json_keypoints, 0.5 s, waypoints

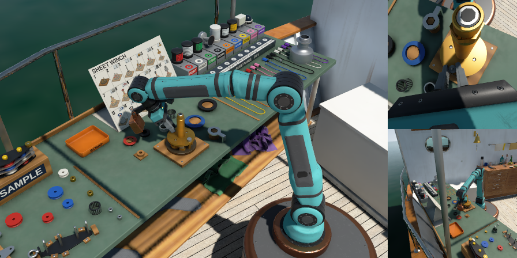R 532 383 90, -31 -43 -85, -82 57 1, 17. Base. Camera -598 1037 1168, 64 -43 -64, -56 -83 0
{"arm": {"points": [569.0, 434.8, 191.6, 547.6, 372.4, 89.6, 516.9, 393.8, 89.8]}, "base": [0.0, 0.0, 0.000]}

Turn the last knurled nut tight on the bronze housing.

{"arm": {"points": [596.8, 381.8, 191.1, 533.2, 371.1, 89.4, 533.0, 391.1, 89.4]}, "base": [-0.2, 0.0, 0.000]}
